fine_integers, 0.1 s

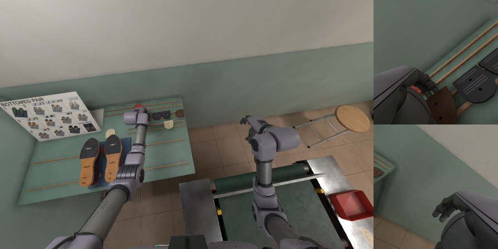R 430 -310 1057, 0 0 -100, 100 0 0, 71, tips 15 4 125, 24 89 125, 5 89 125, -11 40 66, -27 38 59. L 640 288 833, 0 0 -100, -100 -9 0, 60, tips 14 -9 124, 24 -84 125, 5 -85 125, -12 -41 57, -27 -38 53. Base. Camera 219 -2 1652, 39 -2 -92, -4 -100 0
43010,-31010,105684,-22209,-22186,-40,7050,1476,393,12465,2438,8945,12549,500,8941,12508,-1131,4015,6590,-2705,3763,5917,63979,28754,83277,-23160,21196,3,6049,1433,-907,12446,2390,-8445,12538,500,-8467,12525,-1156,-4086,5732,-2729,-3818,5312,0,0,0

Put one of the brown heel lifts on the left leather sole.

42997,-31006,105680,-22213,-22187,-38,7047,1471,343,12467,2455,8926,12550,500,8962,12522,-1135,3997,6577,-2715,3778,5909,62257,28220,87677,-21823,22570,1,4554,1733,-3307,12146,2293,-7170,12442,500,-7275,12329,-1143,-4104,5692,-2729,-3918,5112,-5,3,1
